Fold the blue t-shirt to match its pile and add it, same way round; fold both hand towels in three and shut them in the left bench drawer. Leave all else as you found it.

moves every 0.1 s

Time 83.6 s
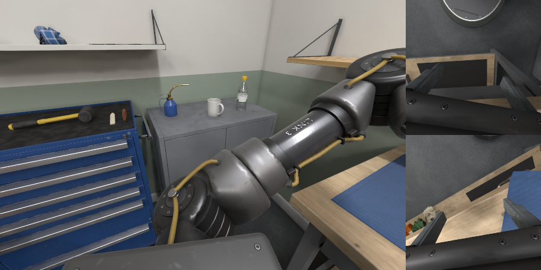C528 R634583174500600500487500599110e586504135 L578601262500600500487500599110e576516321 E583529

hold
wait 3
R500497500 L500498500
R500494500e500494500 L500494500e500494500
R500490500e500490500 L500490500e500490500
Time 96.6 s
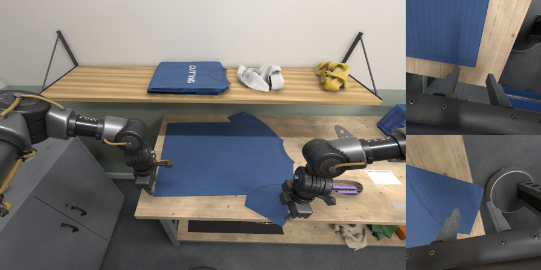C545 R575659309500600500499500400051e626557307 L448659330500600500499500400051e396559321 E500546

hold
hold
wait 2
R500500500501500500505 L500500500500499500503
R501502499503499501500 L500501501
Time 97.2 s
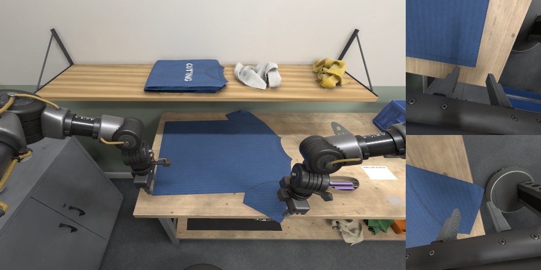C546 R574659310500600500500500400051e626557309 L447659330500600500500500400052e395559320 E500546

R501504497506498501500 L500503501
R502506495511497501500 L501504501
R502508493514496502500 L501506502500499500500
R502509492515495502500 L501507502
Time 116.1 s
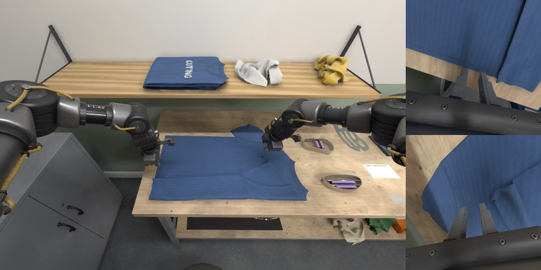C546 R576656384500594534504534406024e610558320 L448656359500598518503518402022e402555323 E500546

Re503505499 Le497504499
R500498500e503505499 Le497504498
R500500499e504508498 Le497507498
Re504508498 L500498500e497507498
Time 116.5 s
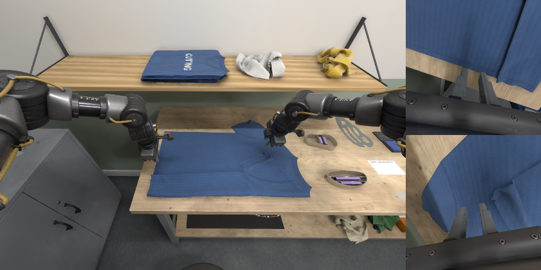C546 R576648384500594534504534406024e611553319 L448648359500598518504518402022e401549322 E500546

Re503508498 Le497506498
Re502507498 Le498506498
Re502508498 Le498506498
Re502508498 Le498507498
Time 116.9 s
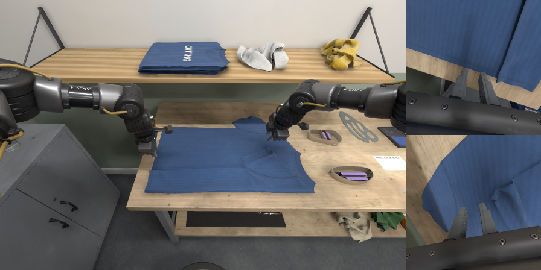C546 R576639384500594534504534406024e612547318 L448639359500598518503518402022e400543322 E500546

Re502507498 Le498506498
Re501506498 Le499505498
Re501507498 L500501500e499506497
Re501509497 Le499507497
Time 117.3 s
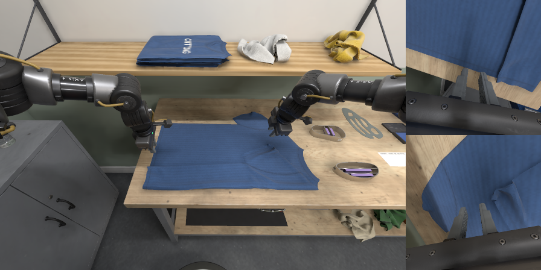C546 R576632384500594534504534406024e613543317 L448632359500598518503518402022e399538321 E500546

R500500500e501509497 Le498508496
Re501508498 Le498507496
Re500507498 Le499506497
R500500500
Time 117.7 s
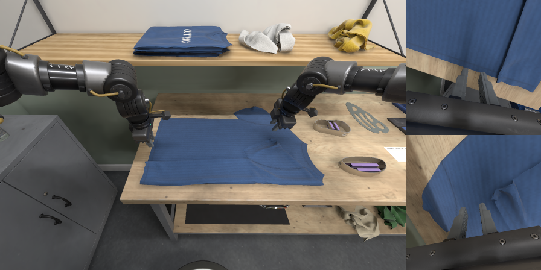C546 R576623384500594534504534406024e613537316 L448623359500598518504518402022e399532319 E500546

Re500504499 Le500504499
hold
Re500504499 L500502500e500503499
hold
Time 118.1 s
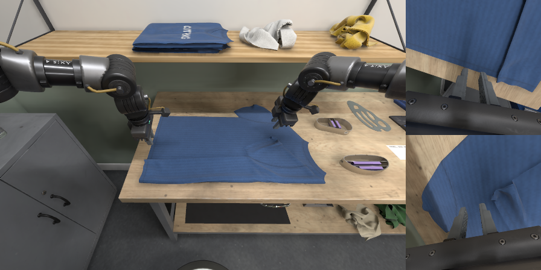C546 R576620384500594534504534406024e614536316 L448620359500598518504518402022e399530319 E500546

hold
hold
hold
R499501503501497498524 L500500503501496499520
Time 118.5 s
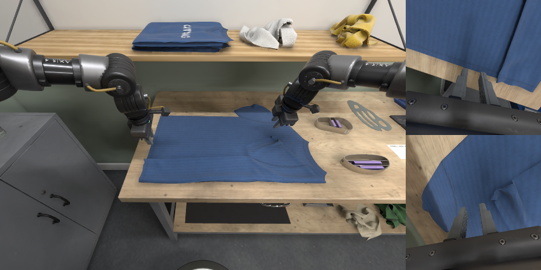C546 R576620384500594534504534406024e613535316 L448620359500598518504518402022e399530319 E500546

R499501506502494497500 L500500508502492498500
R499500510504490495500 L500500513503488497500
R499500513505488493500 L500501516504485496500
R498500515506486492500 L501500517505484496500
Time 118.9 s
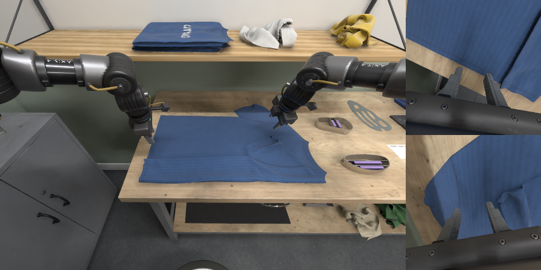C546 R576620388502592539518538409048e612535317 L448620364501598522520521404042e399531319 E500546

R497500515506486492500 L501500518506483496500
R498500515506486492500 L501499518506483496500
R498500515506486492500 L501500517505483496500
R498500515506486492500 L500500517505483496500
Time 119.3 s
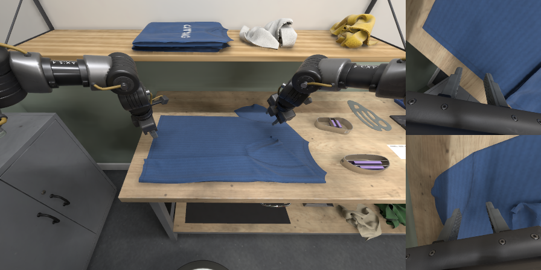C546 R575620394503588547540542419048e610536318 L448620371500596529544526414042e400534320 E500546

R498500516506486492500 L500500517506483496500
R498500516506486492500 L500500517506483496500
R497500516505486493500 L501500517505483496500
R498500516505486493500e495500503 L501500516505483496500
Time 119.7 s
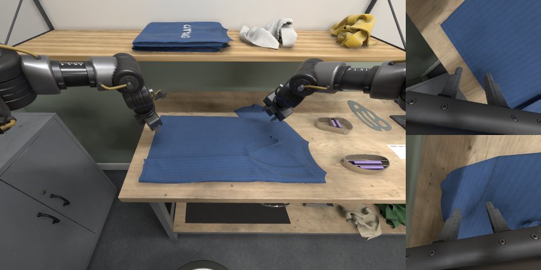C546 R574620401503584554561542432048e608537319 L448620378497593536565529430042e403536321 E500546

R498500517506486492500 L500500516505483496500
R498500517506486492500 L500500516506484496500
R498500516505487492500e499509502 L500500516506484496500
R498501516504488492500e497510503 L501501516506484494500
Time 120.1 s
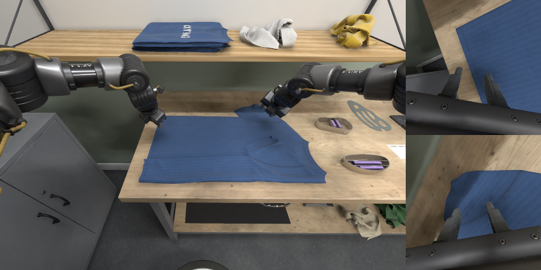C546 R573620408500579561577539449048e606538320 L448620385493591542581529450042e406538323 E500546

R499502516503489491500 L502502516506484493500
R498503517503489490500 L501502517507485493500
R497503517503490491500e490508505 L501503516507485493500
R498504517502490491500e491513505 L501504515507485493500
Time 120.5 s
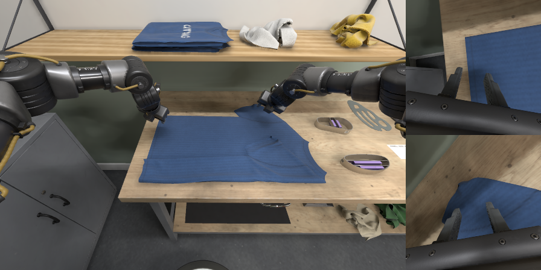C546 R572621415501577564589529464048e602541323 L449621392492587548593524472042e408542324 E500546

R499505517502490491500 L502504516507485493500
R499505518503489490500 L502505516507485493500
R499506518503489490500e490514504 L501506515508485492500
R497505518503489491500 L501507515508485492500
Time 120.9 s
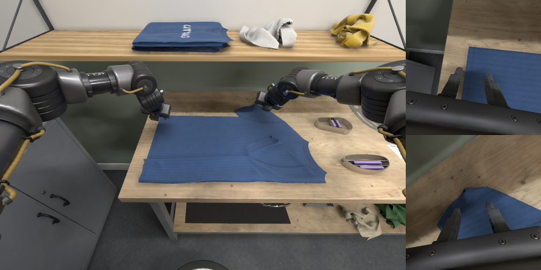C546 R571623422501574567596518479048e596546325 L449623398490583555599515495042e410547325 E500546

R499506518502490491500 L500508514507485493500
R498506519503490491500e485515505 L502507515507485493500
R499507518503490491500e486517505 L501507514507485493500
R499506515502492492500 L501506511506488494500
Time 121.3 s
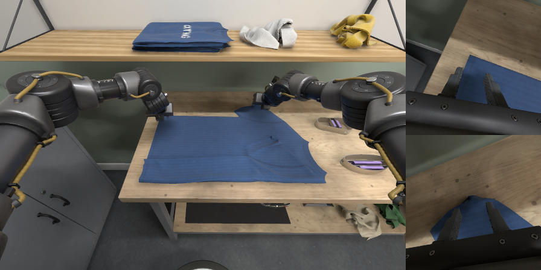C546 R570626430500572570600505494048e590553327 L450626405485578560598504518042e414552326 E500546

R500504511501494494500 L501504508504491496500
R499501505 L500501504
R500500501501499499500
hold
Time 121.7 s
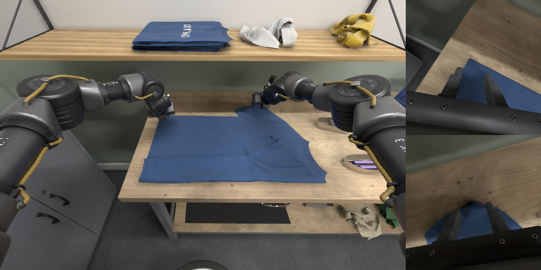C546 R570627433500571570600500500048e587554328 L450627407483577562597500526042e416554327 E500546

hold
R499501502 L500502503
R498502504 L499503506
R498505506 L498505508
